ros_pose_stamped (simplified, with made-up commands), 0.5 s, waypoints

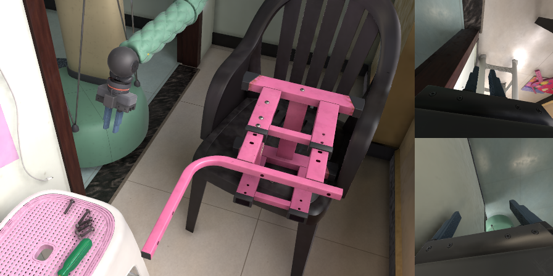R 885 70 895, 0 0 -100, 0 -100 0, 110. L 393 367 443, 35 -10 -93, 10 99 -7, 23. Camera 1232 916 1277, -72 -21 -66, -32 95 5
right_pose: {position: {x: 0.8845, y: 0.0697, z: 0.8950}, orientation: {x: -1.000, y: 0.000, z: 0.001, w: 0.001}}
right_gripper: {position: 0.1100}
left_pose: {position: {x: 0.3929, y: 0.3672, z: 0.4429}, orientation: {x: 0.043, y: 0.982, z: -0.044, w: 0.179}}
left_gripper: {position: 0.0230}

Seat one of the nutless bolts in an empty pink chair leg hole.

right_pose: {position: {x: 0.8844, y: 0.0695, z: 0.8951}, orientation: {x: -1.000, y: 0.000, z: 0.000, w: 0.001}}
left_pose: {position: {x: 0.5713, y: 0.4290, z: 0.5058}, orientation: {x: 0.001, y: 0.962, z: -0.012, w: 0.271}}
